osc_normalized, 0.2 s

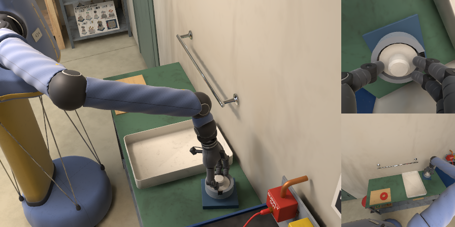R 899 -601 106, 18 -5 -98, 42 91 3, 51, tips 0 -37 176, 15 36 178, -15 36 178. Base. Camera 784 -1606 1281, -4 77 -64, 100 -1 -7

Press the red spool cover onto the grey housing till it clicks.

[-0.003, -0.001, 0.080, 0.000, 0.000, 0.000, 0.29, 0.000, 0.000, 0.000, 0.000, 0.000, 0.000, 0.000, 0.000, 0.000, 0.000, 0.000, 0.000]
